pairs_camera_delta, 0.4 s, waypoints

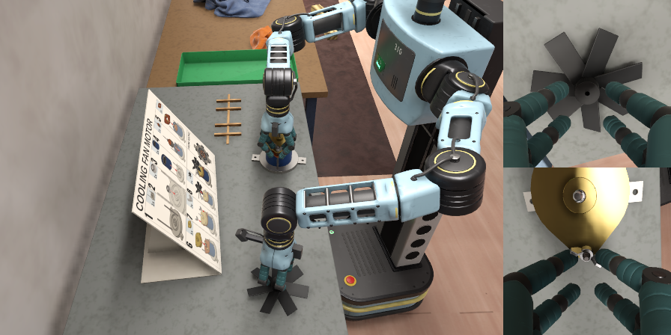R 71 -50 1126, 4 71 70, 98 12 -17, 15, tips 18 -16 131, 19 15 132, -19 15 131, -19 -15 131. L 58 237 899, 3 71 70, 34 -67 66, 32, tips 19 24 131, 19 -24 131, -19 -24 131, -19 24 131. Base. Camera 866, -3 -71 -70

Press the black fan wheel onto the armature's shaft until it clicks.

R: position x=-5 y=+0 z=+1 rotation rx=+0.5 ry=+9.7 rz=+9.5 grip=-15 thumb thumb_x=+1 thumb_y=+2 thumb_z=+0 index index_x=+0 index_y=-2 index_z=+0 middle middle_x=+0 middle_y=+0 middle_z=+0 ring ring_x=+0 ring_y=+0 ring_z=+0 | L: position x=+0 y=+0 z=+0 thumb thumb_x=+0 thumb_y=+0 thumb_z=-1 index index_x=+0 index_y=+0 index_z=+0 middle middle_x=+0 middle_y=+0 middle_z=+0 ring ring_x=+0 ring_y=+0 ring_z=+0 | base forward=+0 left=+0 turn_left=+0.0
